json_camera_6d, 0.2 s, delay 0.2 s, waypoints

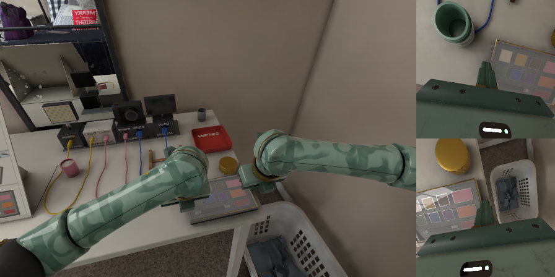R 129 138 570, -5 53 84, 97 -17 16, 0. L -66 168 532, -12 53 84, 97 -13 22, 0. Base. Camera 490, 0 -78 -62
{"right": {"position": [0.129, 0.138, 0.570], "rotation": [-0.231, -0.828, 0.510, 0.972, -0.171, 0.163], "gripper": 0.000}, "left": {"position": [-0.066, 0.168, 0.532], "rotation": [-0.225, -0.840, 0.493, 0.967, -0.130, 0.221], "gripper": 0.000}, "base": [0.000, 0.000, 0.000]}

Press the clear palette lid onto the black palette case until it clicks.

{"right": {"position": [0.129, 0.143, 0.571], "rotation": [-0.235, -0.822, 0.519, 0.968, -0.152, 0.198], "gripper": 0.000}, "left": {"position": [-0.068, 0.172, 0.530], "rotation": [-0.226, -0.840, 0.493, 0.969, -0.144, 0.200], "gripper": 0.000}, "base": [0.000, 0.000, 0.000]}
